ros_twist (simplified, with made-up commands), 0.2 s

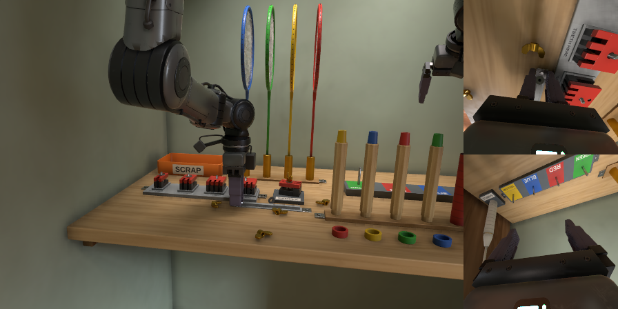R 460 -256 268, 57 -8 -82, 16 99 2, 94. L 365 220 18, 0 -2 -100, 100 1 0, 23. Base. Camera -450 80 318, 96 18 -22, 19 -98 1

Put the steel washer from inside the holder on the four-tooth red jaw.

right_twist: {linear: {x: 0.000, y: 0.000, z: 0.000}, angular: {x: 0.00, y: 0.00, z: 0.00}}
right_gripper: {position: 0.094}
left_twist: {linear: {x: -0.001, y: -0.002, z: -0.004}, angular: {x: 0.00, y: 0.00, z: 0.00}}
left_gripper: {position: 0.013}
cmd_vel: {linear: {x: 0.000, y: 0.000}, angular: {z: 0.00}}
